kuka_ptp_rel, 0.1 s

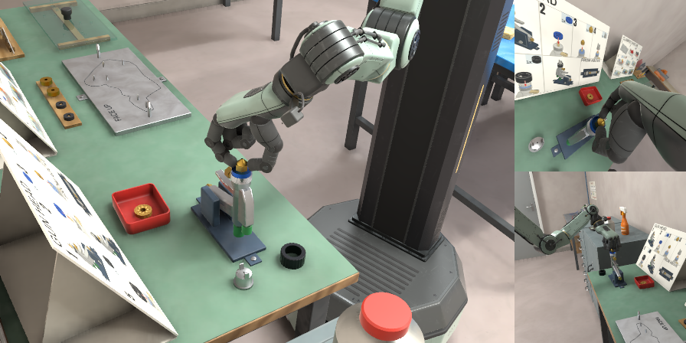R joints -12 32 81 -39 -109 75, 690 6 168, 0 1 -100, 21 -98 -1, 8, tips 18 36 129, 24 73 132, 8 54 76, -13 50 67. Torso joints 684. Base. Camera 1302 503 747, -64 -48 -60, -63 77 5

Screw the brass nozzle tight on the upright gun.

PTP_REL {A1 0.02, A2 0.06, A3 -0.04, A4 0.01, A5 -0.01, A6 -0.03}
GRIP(13.6)
SET_thumb({thumb_x 0.5, thumb_y -3.3, thumb_z 0.0})
SET_index({index_x -0.5, index_y 3.9, index_z -0.5})
SET_middle({middle_x 0.0, middle_y -0.4, middle_z 1.1})
SET_ring({ring_x 0.0, ring_y -0.3, ring_z 1.5})
